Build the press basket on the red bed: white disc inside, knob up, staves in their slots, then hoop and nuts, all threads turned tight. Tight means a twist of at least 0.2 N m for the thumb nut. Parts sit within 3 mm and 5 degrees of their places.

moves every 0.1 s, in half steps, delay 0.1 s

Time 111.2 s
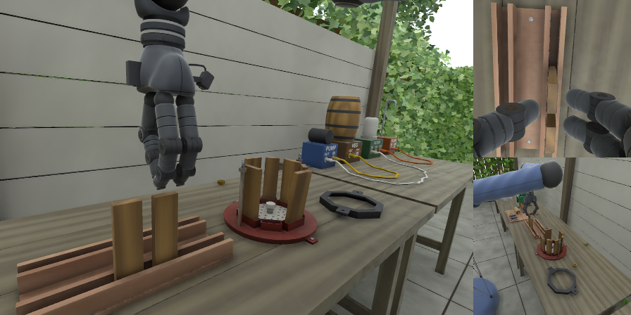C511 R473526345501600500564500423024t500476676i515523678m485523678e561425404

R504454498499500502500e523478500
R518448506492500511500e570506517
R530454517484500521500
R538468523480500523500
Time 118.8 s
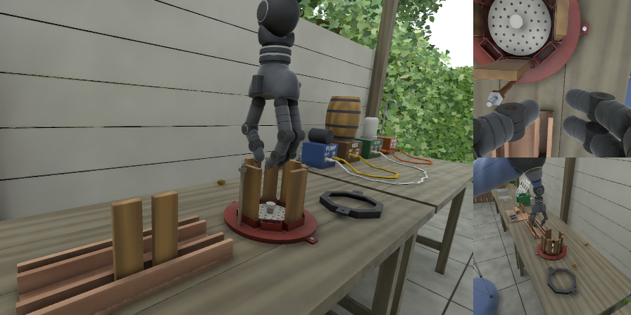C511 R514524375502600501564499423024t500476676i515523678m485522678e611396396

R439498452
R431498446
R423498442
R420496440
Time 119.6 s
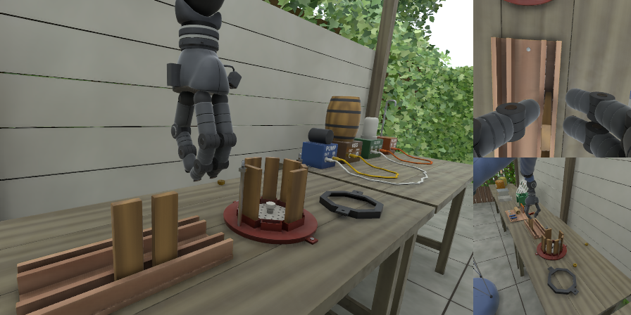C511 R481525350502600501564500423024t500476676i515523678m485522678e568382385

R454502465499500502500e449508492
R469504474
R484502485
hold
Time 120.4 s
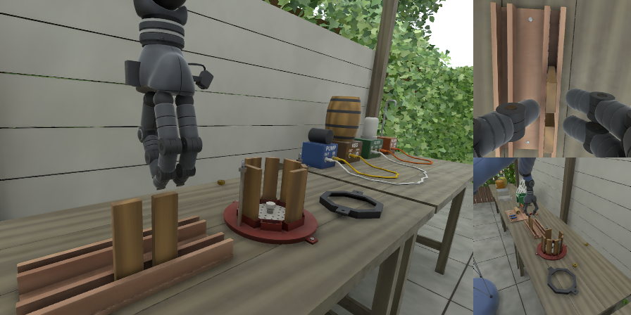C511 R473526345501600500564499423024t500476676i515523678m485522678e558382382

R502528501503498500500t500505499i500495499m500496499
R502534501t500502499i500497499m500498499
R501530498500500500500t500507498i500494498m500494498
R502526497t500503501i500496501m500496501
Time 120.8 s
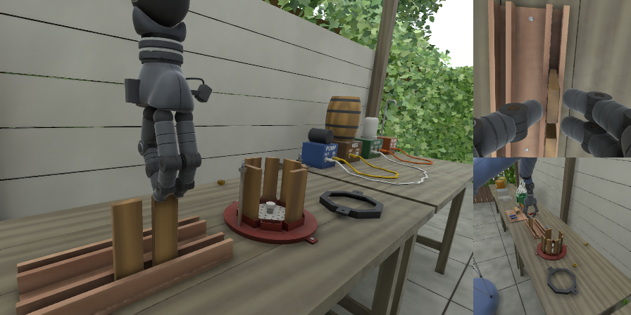C511 R473533345502600501564500423016t500480675i515519677m485519677e554385383

R504522498i500497501
R502510497t500497501i500497501m500497501
Ri500495500m500495500
Rt500498500i500495500m500494500
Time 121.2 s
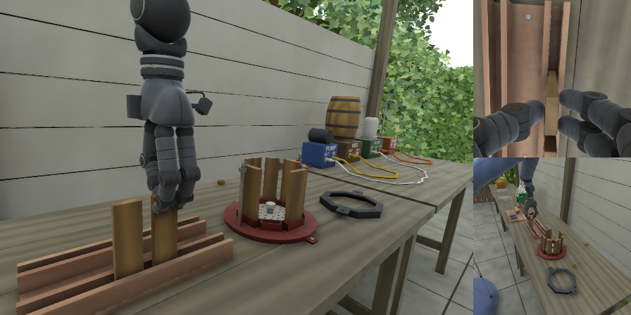C511 R474536345502600501564500423013t500480676i515515678m485515678e553387384

R501494498i500494500m500494500
R501476498t500501500i500499500m500498500
R501454498t500512495i500492496m500492496
R504436505500496500500t500523490i500485492m500485492
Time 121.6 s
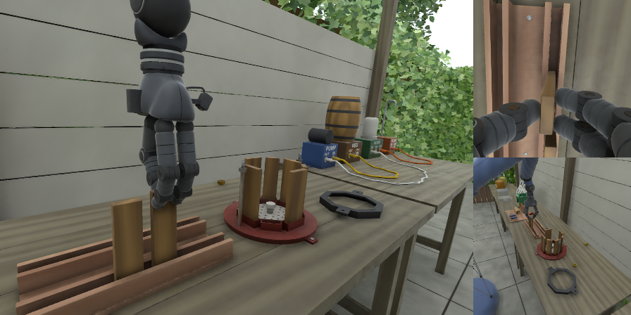C511 R474532345501600501564500423010t500479676i515511678m485511678e556384383

R508430516500492500500t500529486i500479489m500480489
R517452548500484500500t500527487i500480490m500480490
R524480578501476498500i500479490m500479490e553512522
R528498593500472497500
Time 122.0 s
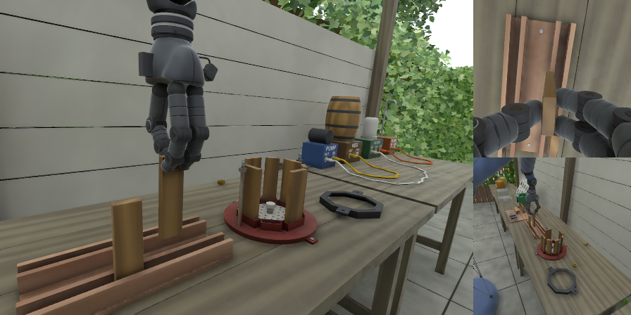C511 R477522356501600501573500431007t500481676i515511678m485511678e567382385

R531500596500470497500
R533498590501470498500
R537496588501470498500
R538496589501470498500
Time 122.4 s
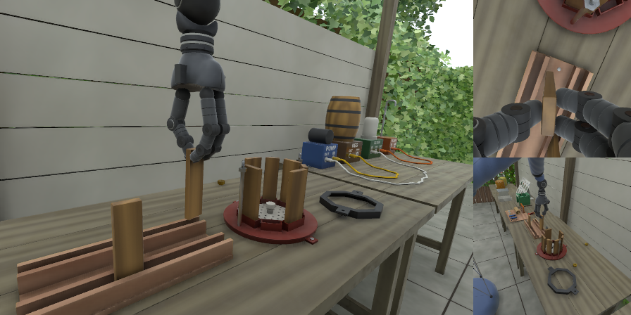C511 R484522377503600499587497450007t500481676i515511678m485511678e579385389

R541498588501470498500
R544500588501468498500
R548498583501470498500
R555498576501472498500
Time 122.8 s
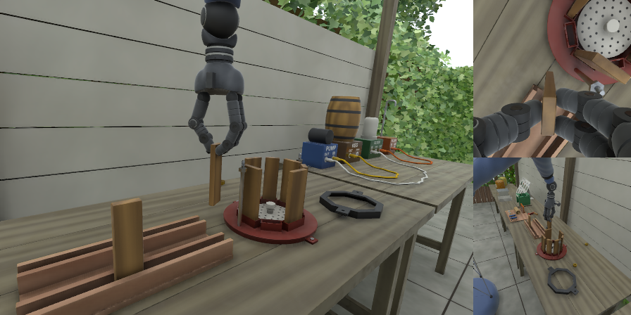C511 R493523397504600499596496472007t500481676i515511678m485511678e590386391

R558498569501472498500
R554502551501476498500
R544510528501484498500
R526520512503490500500
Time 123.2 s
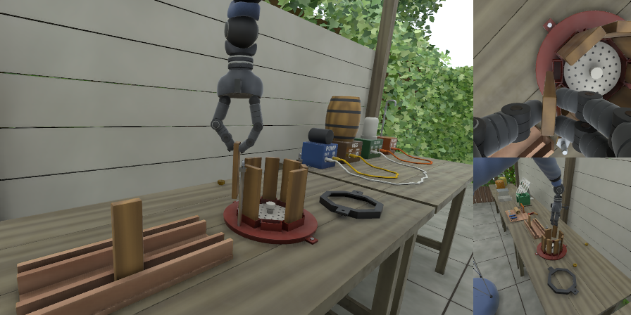C511 R505524408504600499599496489007t500481676i515511678m485511678e599388392

R510526503
R501516498
hold
hold
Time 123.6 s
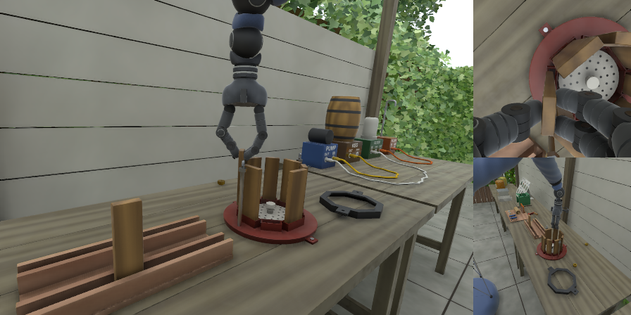C511 R506529409504600500600496491007t500481676i515511678m485511678e599389393

hold
hold
R508500499
R513504500500502503500
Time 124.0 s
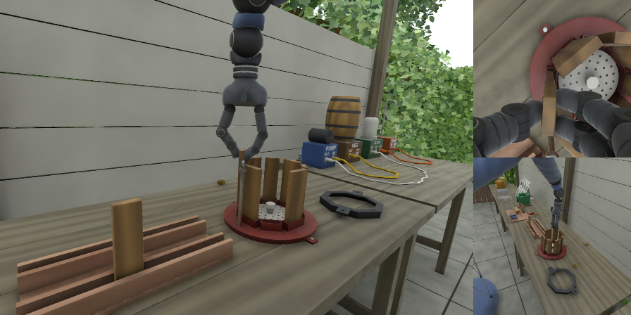C511 R507529409504600500599496491007t500481676i515511678m485511678e599390393

R511508498
R508510499
R504512498
R500514497
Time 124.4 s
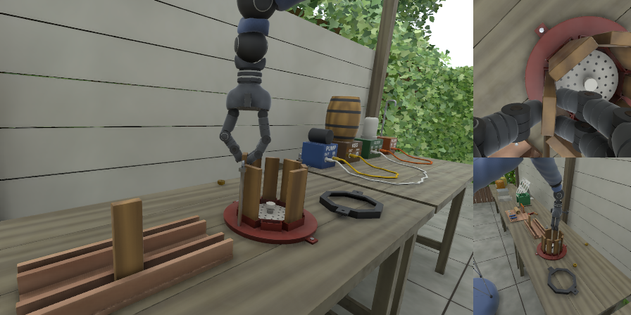C511 R508532410503600500599497490007t500481676i515511678m485511678e601392394

R500514497
R501512498
R504506498
hold
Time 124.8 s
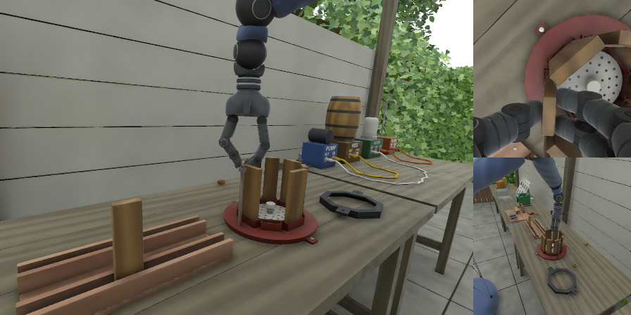C511 R508535410503600500599497490007t500481675i515511678m485511678e601394395

hold
hold
R500498497t500520491i500484493m500484493
R501500498t500507498i500494498m500494498
Rt500499500i500501500m500501500
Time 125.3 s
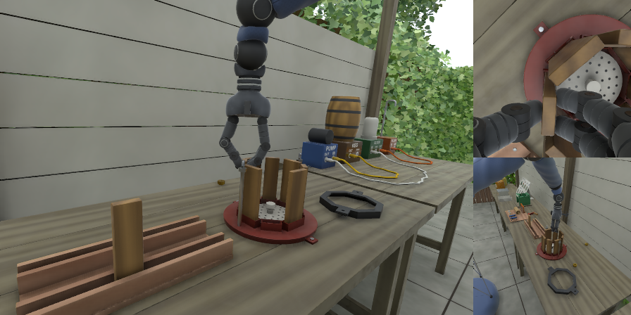C511 R508535410503600500599497490008t500481676i515511678m485511678e601394395

Rt500498500i500502500m500502500
R501496496t500497499i500503499m500503499
R501494496
R501482498
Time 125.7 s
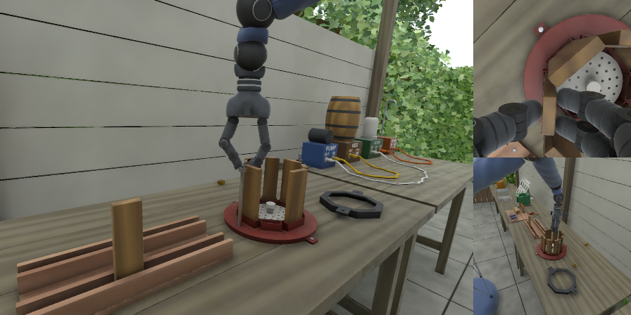C511 R508536410503600500599497490014t500478676i515514678m485514678e601394395

R501468498t500500501i500505501m500505501
R501446496500502500500t500502501i500505501m500505501
R497430490500508500500t500499501i500507501m500507501
R482428467502516501500i500505500m500505500
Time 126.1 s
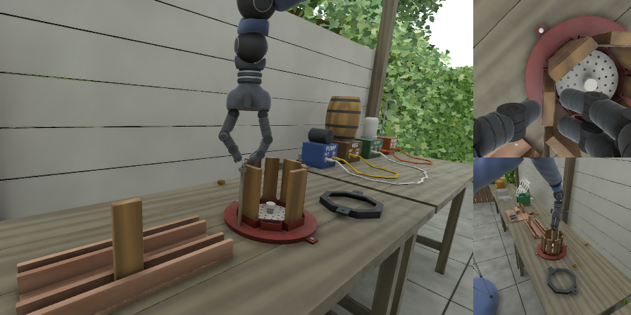C511 R508527409503600500599497489018t500478676i515519678m485519678e603389392

R468438443502524501500
R456462425500528500500
R451486416500526500500t500499500
R449502412500524500500
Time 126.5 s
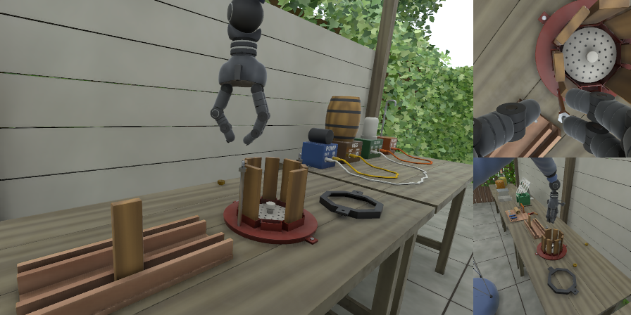C511 R500516397502600501596498471024t500476676i515523678m485523678e597384389

R447508410500524500500
R449508412499524502500
R449508412499524502500
R449508412499524502500
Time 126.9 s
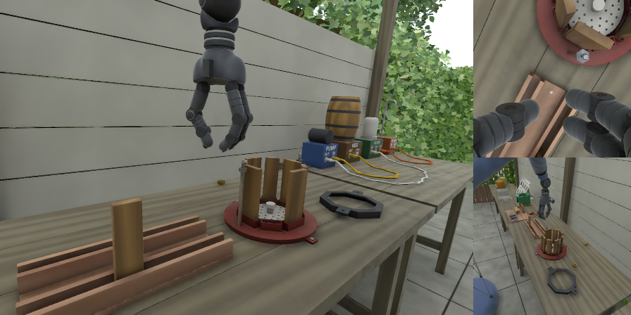C511 R488519378503600501588498453025t500476676i515523678m485523678e582381387

R447510410498524503500
R449510412498522503500
R450510413499522502500
R449508412499524502500e424510488
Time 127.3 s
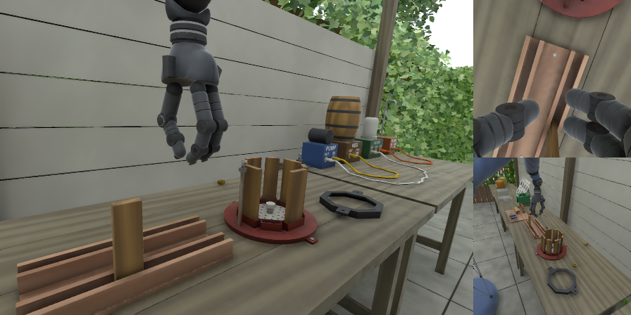C511 R477521358502600501579499438025t500476676i515523678m485523678e565379382

R448508413499522502500e431536506
R455510426499520502500e441534506
R466510442499516502500e452534507
R475508454499512502500e465542516
